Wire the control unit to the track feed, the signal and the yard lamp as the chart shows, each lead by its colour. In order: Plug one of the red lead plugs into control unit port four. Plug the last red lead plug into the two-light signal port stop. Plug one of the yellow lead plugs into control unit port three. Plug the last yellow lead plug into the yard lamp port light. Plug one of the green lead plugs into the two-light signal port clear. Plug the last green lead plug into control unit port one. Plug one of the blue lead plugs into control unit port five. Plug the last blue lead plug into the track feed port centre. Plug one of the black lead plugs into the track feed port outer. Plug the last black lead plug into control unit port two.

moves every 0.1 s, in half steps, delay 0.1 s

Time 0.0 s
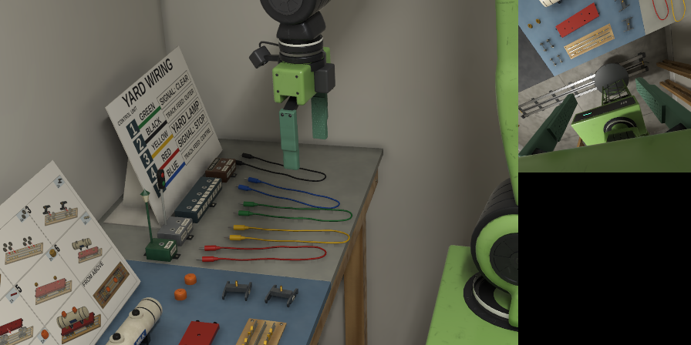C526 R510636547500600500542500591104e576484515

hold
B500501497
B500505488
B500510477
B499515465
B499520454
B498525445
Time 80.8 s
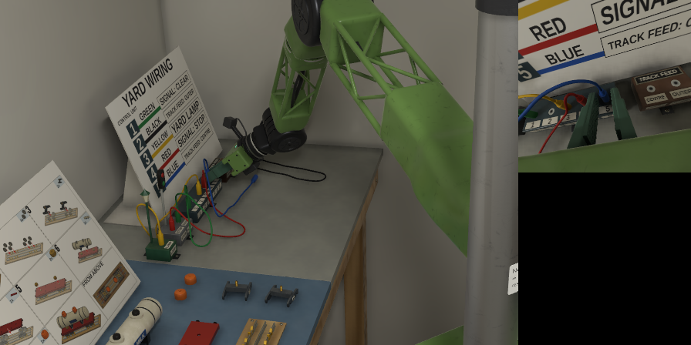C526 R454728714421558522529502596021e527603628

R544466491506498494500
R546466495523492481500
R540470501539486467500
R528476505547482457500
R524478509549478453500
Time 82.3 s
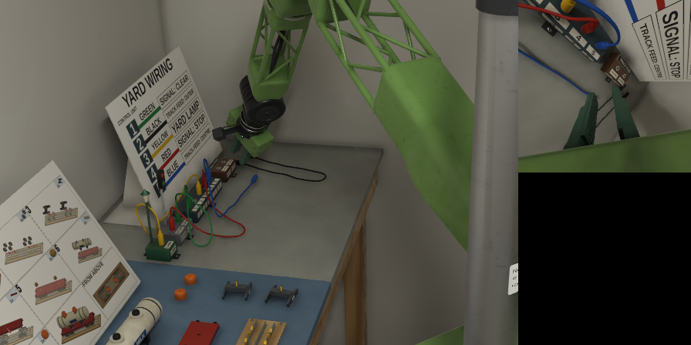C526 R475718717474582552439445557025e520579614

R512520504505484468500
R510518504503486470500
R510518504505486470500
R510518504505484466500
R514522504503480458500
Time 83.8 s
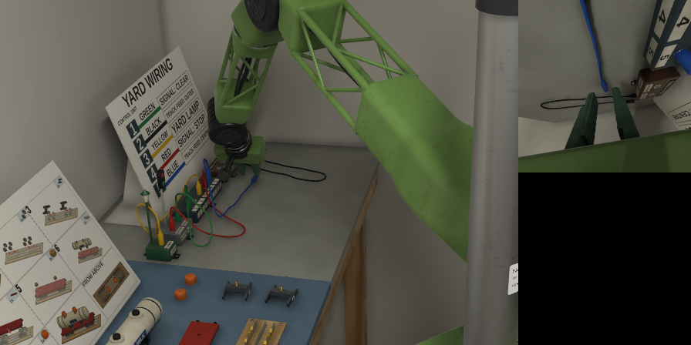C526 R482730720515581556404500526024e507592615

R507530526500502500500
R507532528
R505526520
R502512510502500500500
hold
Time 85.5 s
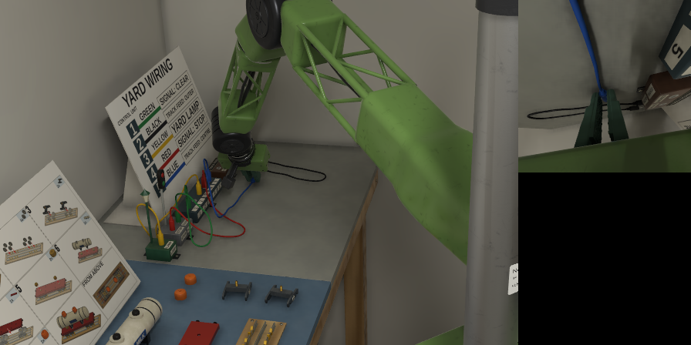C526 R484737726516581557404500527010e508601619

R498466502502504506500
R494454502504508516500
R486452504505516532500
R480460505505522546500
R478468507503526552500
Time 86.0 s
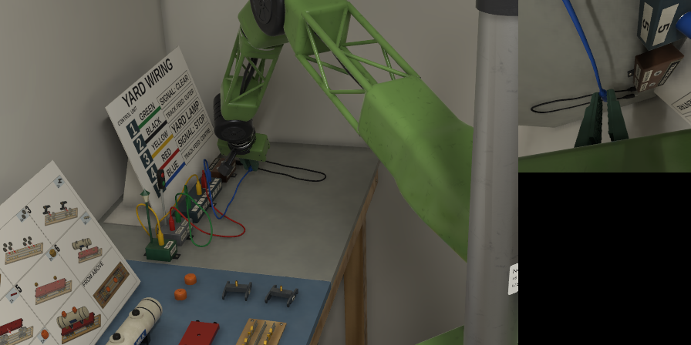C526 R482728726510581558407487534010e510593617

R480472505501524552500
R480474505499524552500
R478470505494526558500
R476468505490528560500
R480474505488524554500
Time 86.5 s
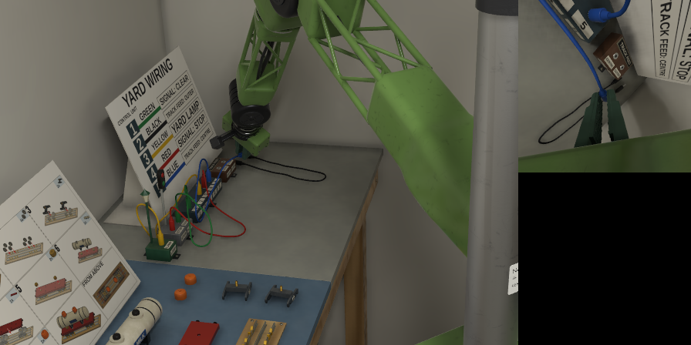C526 R476720728484580558434447554010e517586617

R482482505487518546500
R482484505485516542500
R482490503481518543500
R482500503477518543500
R482506505475518543500
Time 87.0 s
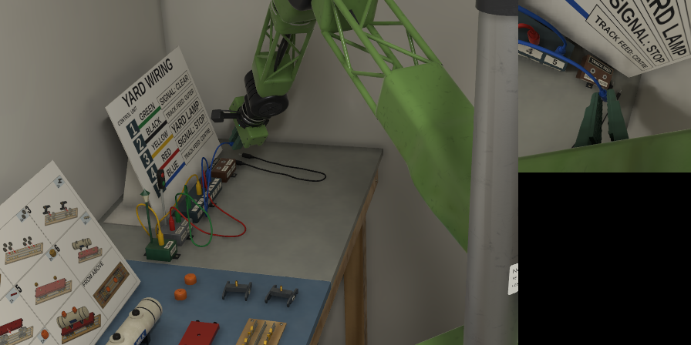C526 R471715729461575553473435571010e524585619

R480508505471518545500
R480508503467518545500
R480510505463516545500
R476510505459516545500
R476512505455516543500
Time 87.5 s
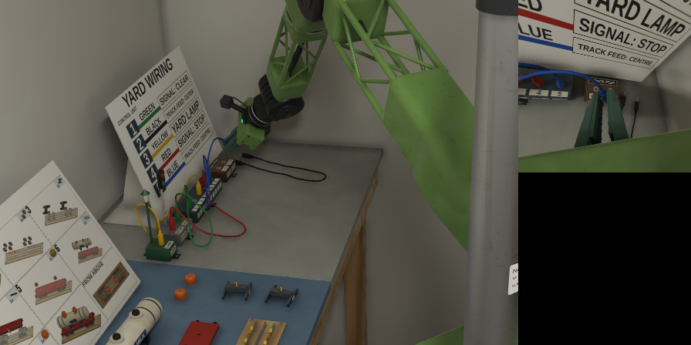C526 R465716730440569541510456589010e529593624

R476512505451514541500
R480518505459510533500
R482526505473506521500
R486522504488502512500
R492516502496500504500
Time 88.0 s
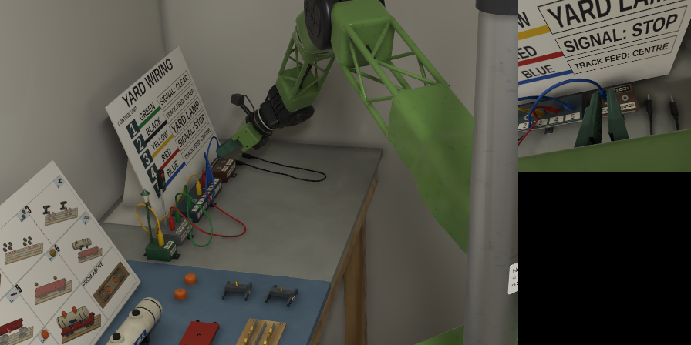C526 R459721731424560525529497596010e532608631

hold
R498502500
hold
hold
hold
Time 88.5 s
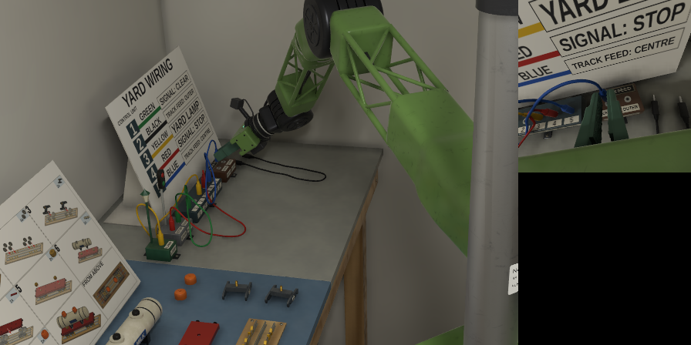C526 R458723731423559523529499596010e532611632

R502506500498500500500
R502510500496500500500
R502512500
R502512500
R500516500
R500522500
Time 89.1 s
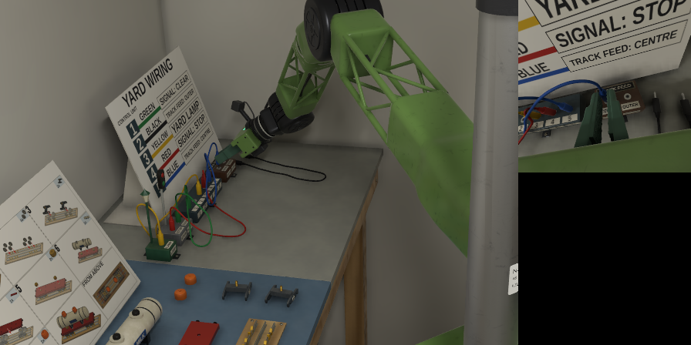C526 R459725731422559522529501596010e532613632

R500522500498500500500
R500524500
hold
hold
R500508500
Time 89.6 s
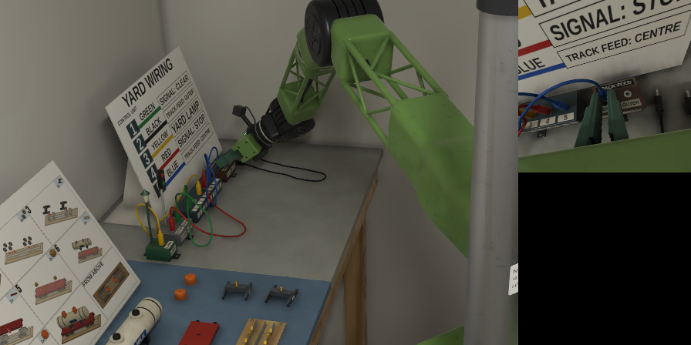C526 R459728731422558522528502596010e532616633

R500502500
R500500500
hold
hold
R500500500500500500511
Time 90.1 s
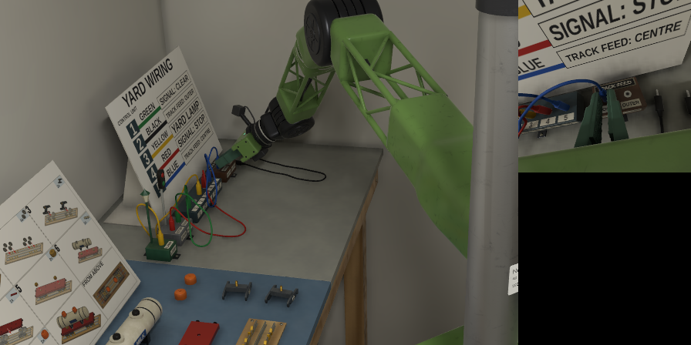C526 R459728731422559522529502596010e532615633

hold
R500502500
hold
R502498500
R508494498
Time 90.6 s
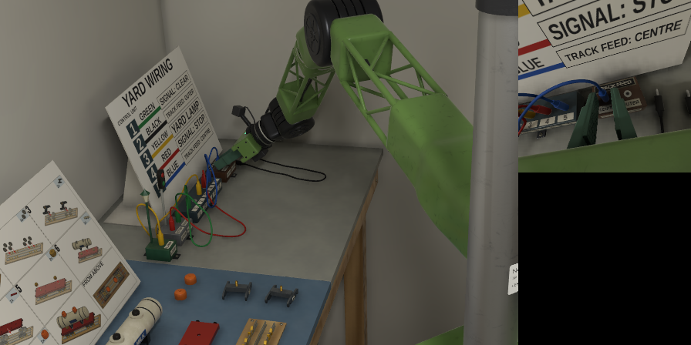C526 R459728731422559522529502596022e532615633

R520484495502500500503
R536472491502498498500
R542464491512490492500
R536468499530476487500
R522476507549464479500
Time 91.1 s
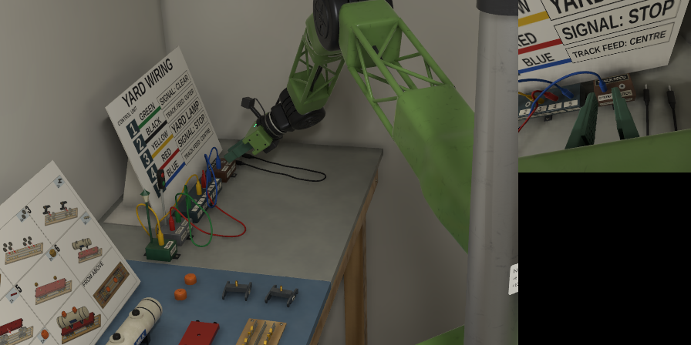C526 R466722730423560522523494597025e536608632

R514480514559454472500
R510480516563448468500
R507482518565446468500
R509482518565444468500
R509482518563444468500
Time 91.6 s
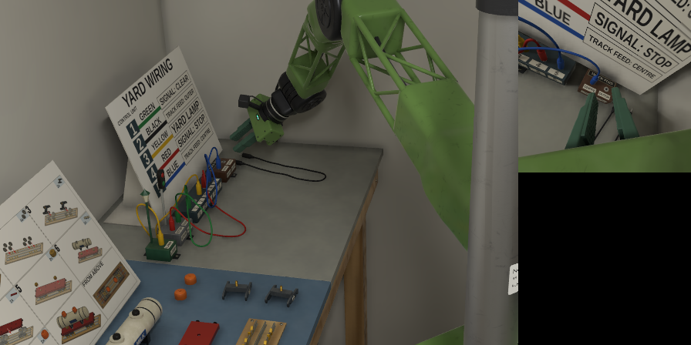C526 R470716734429566524473442577025e537603630

R509486518561444468497
R507496518561444468500
R507508518559442466500
R509522518557442466500
R509532518553440466500
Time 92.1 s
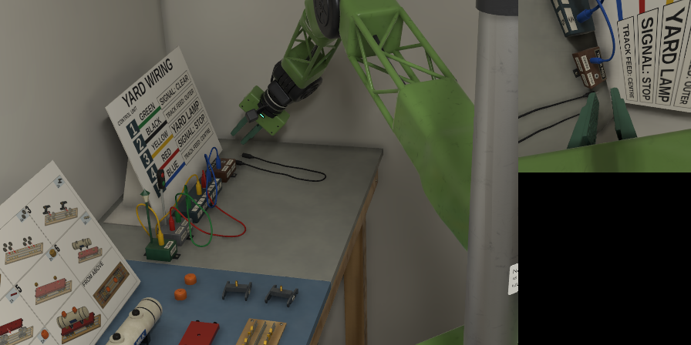C526 R472715739437572528427433510022e537602630

R509536518553440466500
R507534518553440464500
R508534516551440463500
R507534518549440465497
R509532518545442465500
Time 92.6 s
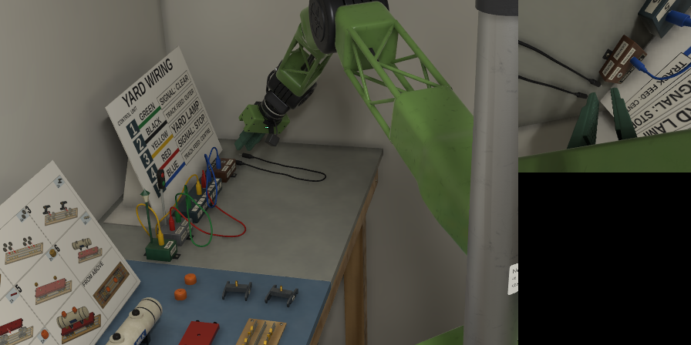C526 R474724744445578531425471440022e535609632

R510526514535452471500
R504516508523470483500
R504508504510486492500
hold
R500500500
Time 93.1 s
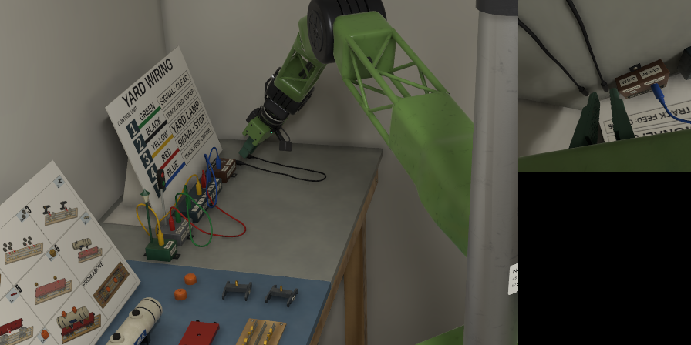C526 R476729746450580532445500416019e534614633

hold
hold
hold
R496506504
R490514508
R484524512502500500500
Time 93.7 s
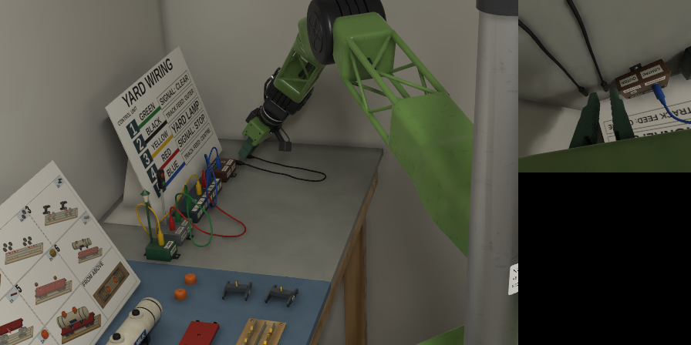C526 R475730747450580533445499416019e533615633

R480530515
R482528513
R486520510
R490510506
R494506504
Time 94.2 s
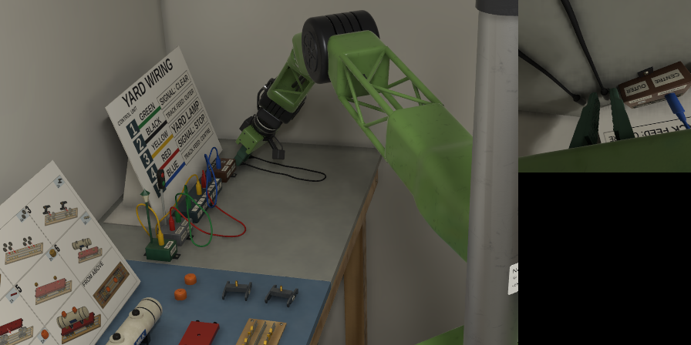C526 R471736750450580533445500416019e531624634

hold
R500500500
R500500500500500500482
hold
hold
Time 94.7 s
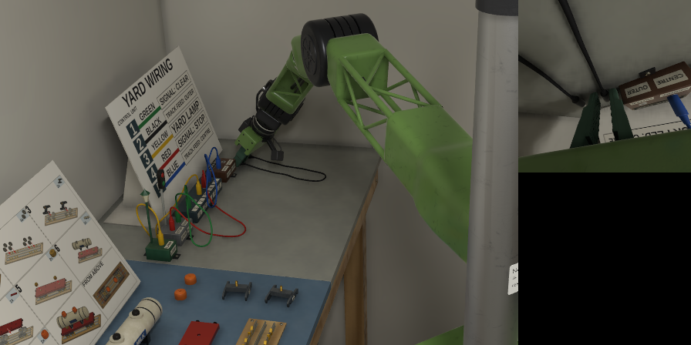C526 R471737750450580533445500416013e530626635

hold
hold
hold
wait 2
R500494500
R498484500
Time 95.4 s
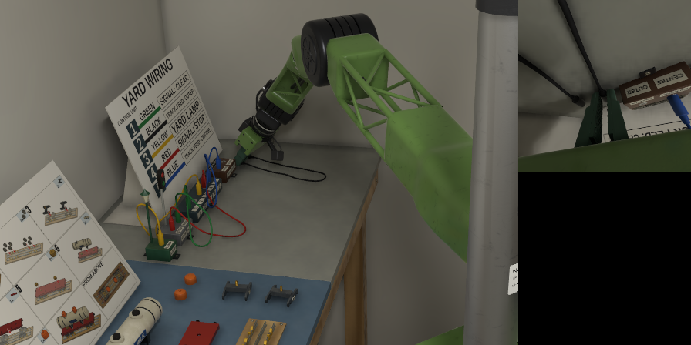C526 R471737750450580533445500416010e530626635

R498466498494508504500
R498452496488518510500
R496450494473536521500
R494460490459554531500
R492466490451562537500
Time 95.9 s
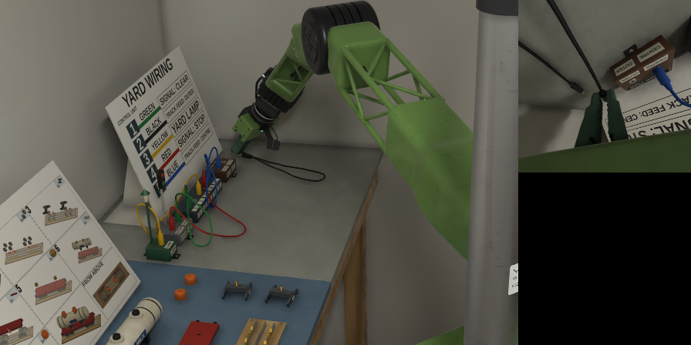C526 R470728749448579532434487426010e531619633

R490464488449564539500
R490466490447564538500
R490466488445564536500
R492468488445564536500
R492472488443562536500
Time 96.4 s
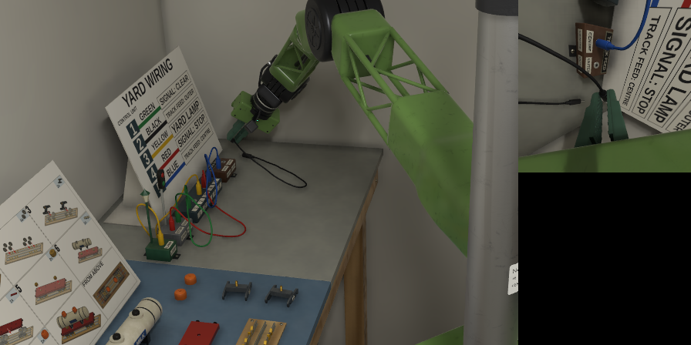C526 R467718746440574529421439491010e533612632

R492486490441560536500
R492500490439560534500
R490508488435560534500
R490510490435560534500
R492512490435558534500
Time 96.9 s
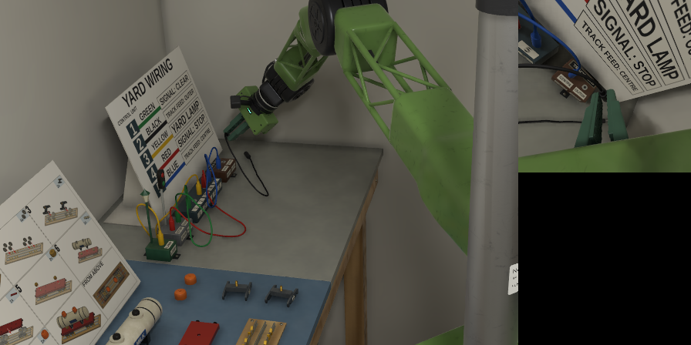C526 R465715743432569526460436566010e534610632

R492512488433556534500
R492514488433554532500
R490514490437550530500
R488520494453536523500
R488524498472522513500
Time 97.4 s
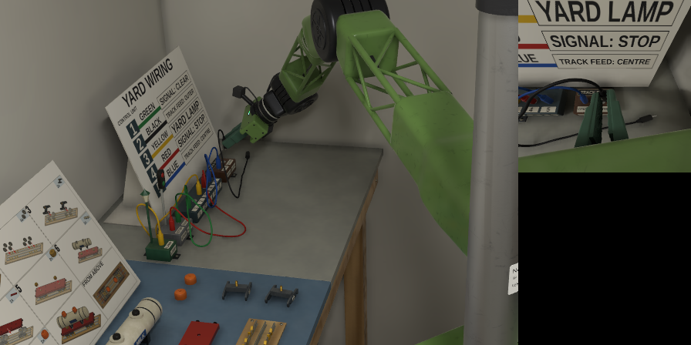C526 R463719740425562523518486597010e535614633

R492520500488510506500
R496512500
hold
R498502500500500500500
R500500500
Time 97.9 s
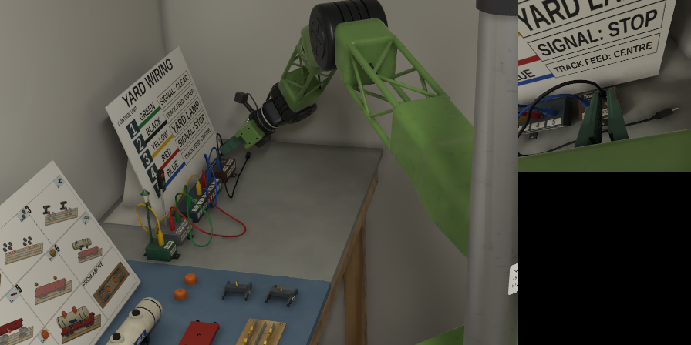C526 R461723740423560523528500596010e534618634

hold
hold
R500502500496500500500
R500506500494500502500
R500512500
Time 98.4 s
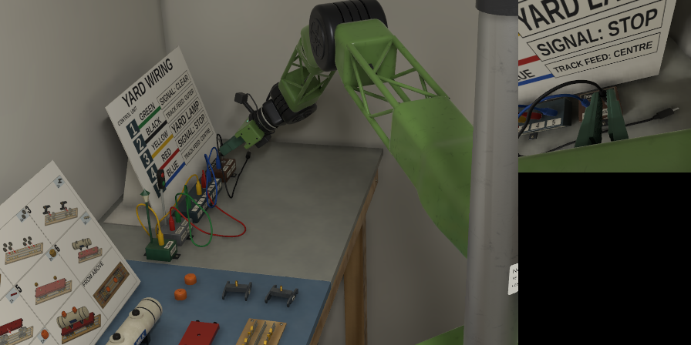C526 R461723740423560522528501596010e534619634

R500512500
R500514500
R500520500
R500524500
R498524500
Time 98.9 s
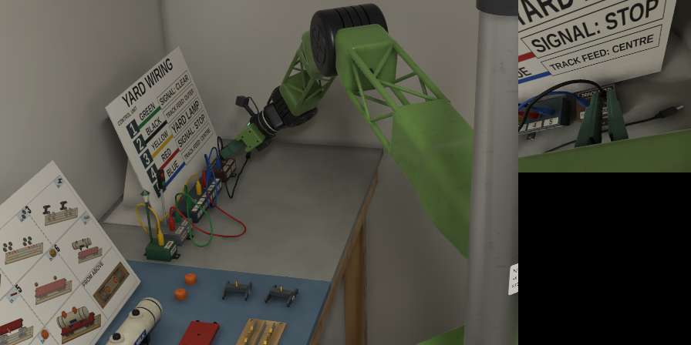C526 R461726740423560521528502596010e535622635

R498522500
hold
R500506500
R500500500
R498498500
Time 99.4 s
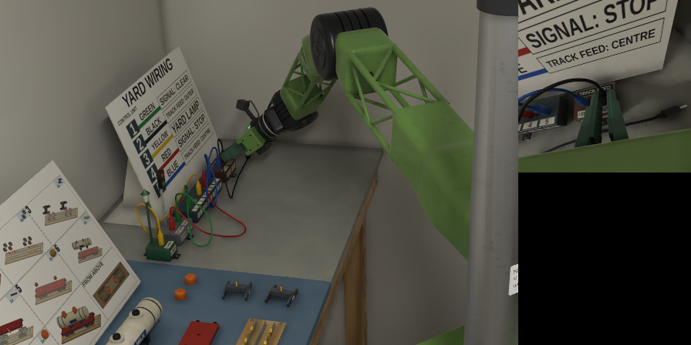C526 R461728740422559521528502596010e535623635

hold
R500498500
R500498500
hold
R500498500500502500511
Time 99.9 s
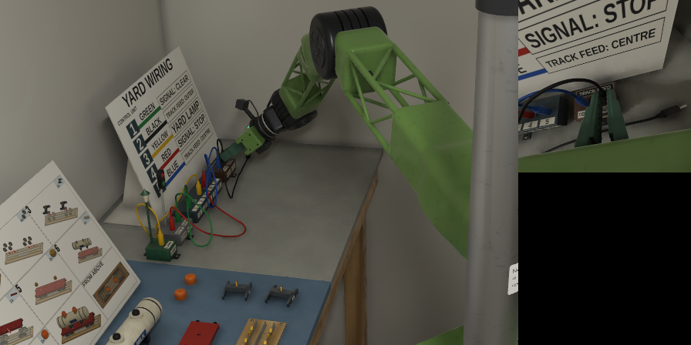C526 R461728740423560521528502596010e534623635

R500500500
R500502498500500500500
R506502498
R514492496500500500504
R530476493502500500500
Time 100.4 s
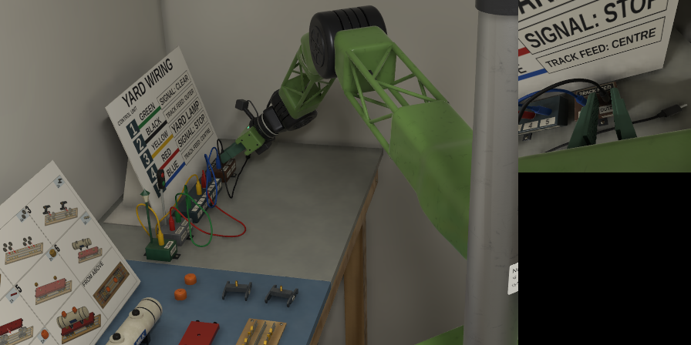C526 R461728740423560522529502596021e534622635

R540464491506498498500
R538464497520496493500
R526474505534494485500
R514482510545492477500
R510484514547492473500
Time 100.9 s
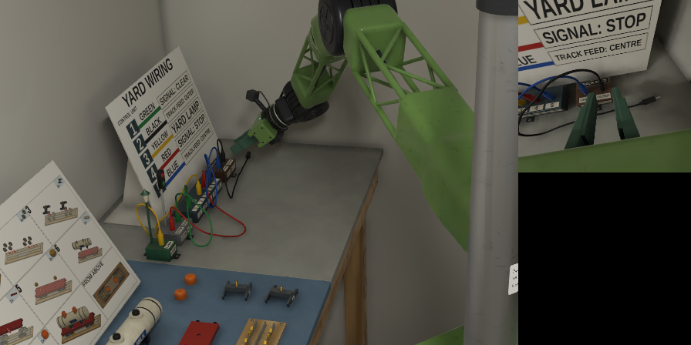C526 R470720739426561529526487596025e538610633

R508486516547492469500
R506488516545490465500
R506486514541490461500
R508488514539490459500
R508488514535488459500
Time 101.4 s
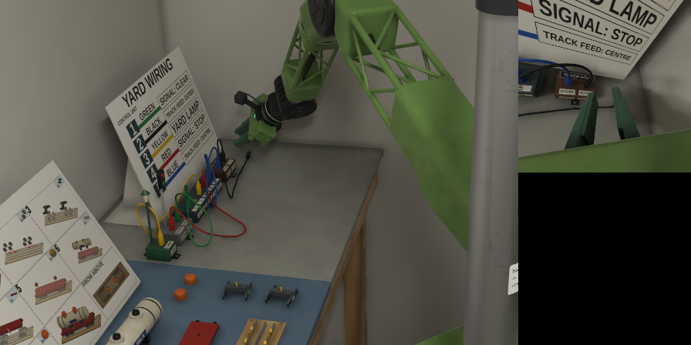C526 R472716743441564549507443582025e533600628

R506488514531488459500
R506488514527488459500
R506494512523488461500
R506500512519488461500
R504502510517488462500
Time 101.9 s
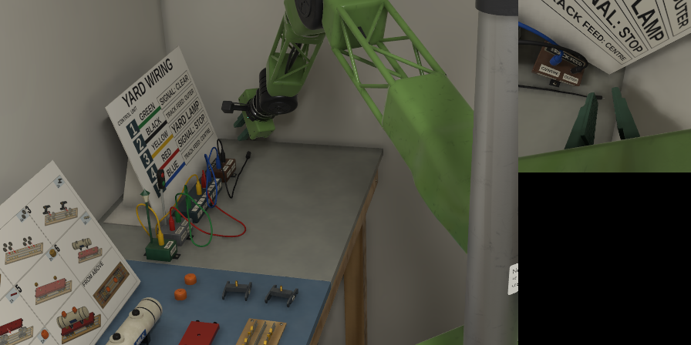C526 R474714747459567561473426562025e528595625

R504506510513490464500
R506512510511490468500
R504516510509490468500
R504518510507488466500
R504518510505486464500
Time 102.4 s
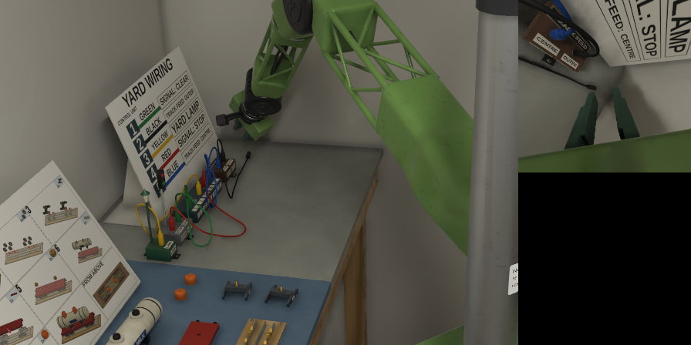C526 R475716749474571566444433549025e523597624

R506520512503484460500
R506520512499484460500
R506524510497480458500
R506524510497480460500
R506522512495480462500
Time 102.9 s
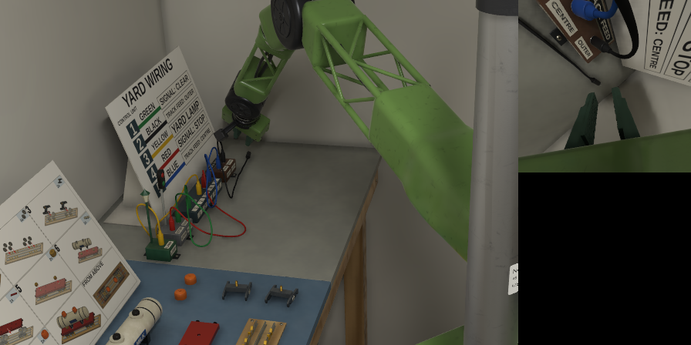C526 R477722752490576564418457537025e518604625

R504524512491476462500
R504526512487474462500
R506526510487472464500
R506520508489476472500
R504514506492484484500
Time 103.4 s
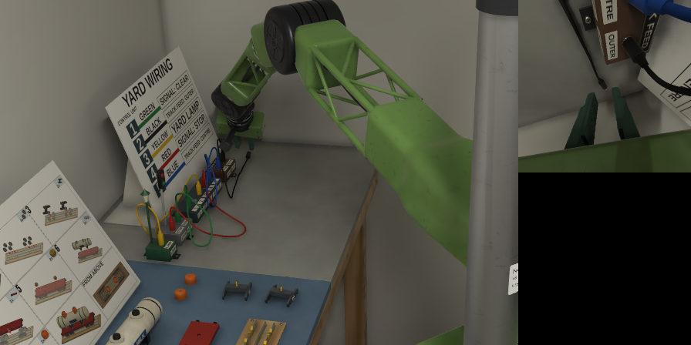C526 R478728755503582557402491518025e514617627

R502504504496492492500
hold
R500500500
hold
R500500500500500500497
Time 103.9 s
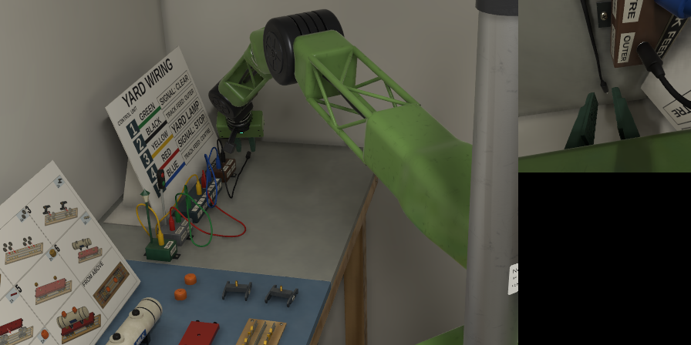C526 R479730756506584554401500511025e514621628

R502506504
R502516510500500500496
R503528518
R503534524
R501528522
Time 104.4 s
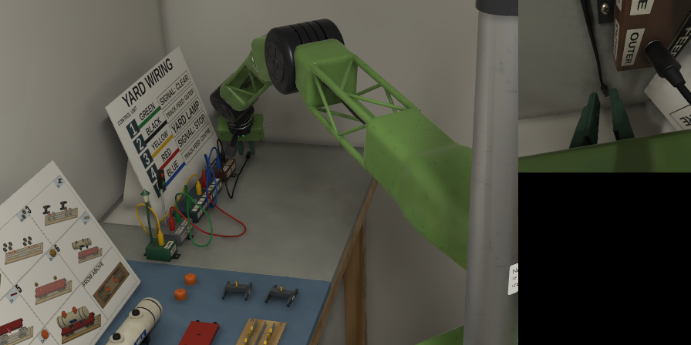C526 R479734758506584554401500511018e514626629

R500518512
R500504504
hold
R500502500500500500482
hold
